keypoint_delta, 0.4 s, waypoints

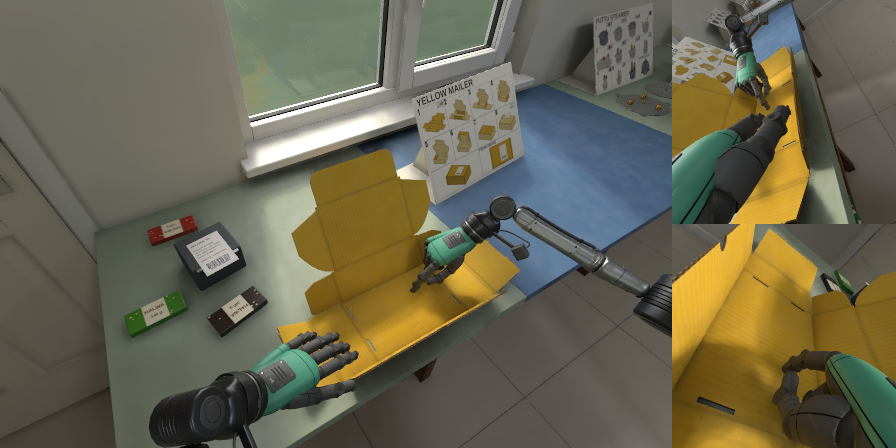R 222 676 494, -11 99 -3, -95 -11 -28, 0, tips 33 78 94, 29 110 121, 5 40 64, -10 38 59, -22 38 55. L -53 571 196, 9 99 10, -72 13 -68, 25, tips 60 -101 76, 26 -140 101, 4 -142 112, -17 -141 102, -41 -115 93. Base. Camera 679, -1 70 71, 100 2 0

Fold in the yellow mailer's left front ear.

R496515498514499504514501504t500501499i498481506m500500500r500499501l500500500 L498501502519497515484504481t473522520i503525518m501603456r508604458l519578465 B500500500
